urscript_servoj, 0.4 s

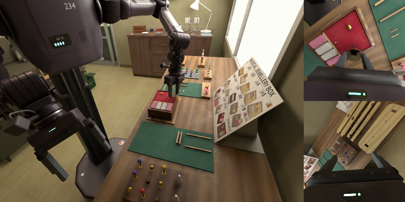R joints -15 4 -9 138 9 -88 28, 440 -181 230, 56 7 -82, -36 -88 -32, 110. L joints 74 83 -102 115 -65 -13 108, 336 373 97, 0 -1 -100, 20 98 -1, 46. Torso joints 780. Base. Camera 709 -211 550, -55 59 -59, 75 65 -5
servoj([-0.2666, 0.0743, -0.1582, 2.4138, 0.1567, -1.5360, 0.4971]) # right
rq_move(0) # right
servoj([1.2930, 1.4572, -1.7820, 2.0134, -1.1356, -0.2264, 1.8817]) # left
rq_move(148) # left
set_torso([0.780])
set_base([0.000, 0.000, 0.0000])

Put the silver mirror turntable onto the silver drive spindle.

servoj([-0.2677, 0.0758, -0.1590, 2.4152, 0.1568, -1.5356, 0.4983]) # right
servoj([1.2815, 1.4493, -1.7874, 2.0025, -1.1188, -0.2316, 1.8734]) # left
rq_move(167) # left
set_base([0.000, 0.000, -0.0002])
